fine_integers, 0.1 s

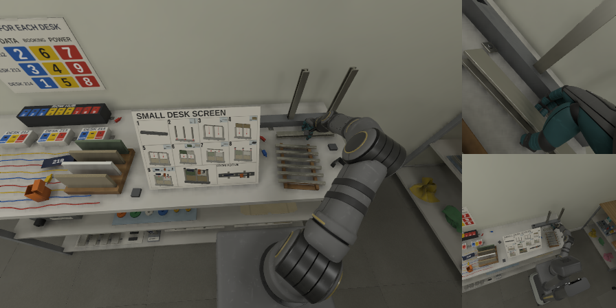R 607 -233 16, 3 -3 -100, 100 0 3, 41, tips 12 12 104, 18 66 105, 3 65 105. Base. Camera 13 153 694, 59 -4 -81, -6 -100 0
60688,-23278,1597,21884,21943,68,4088,1245,1246,10446,1798,6639,10542,315,6550,10513,0,0,0

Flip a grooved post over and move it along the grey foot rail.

60687,-23281,1761,21885,21943,69,4206,1259,1138,10444,1795,6681,10538,319,6555,10519,-11,-7,0
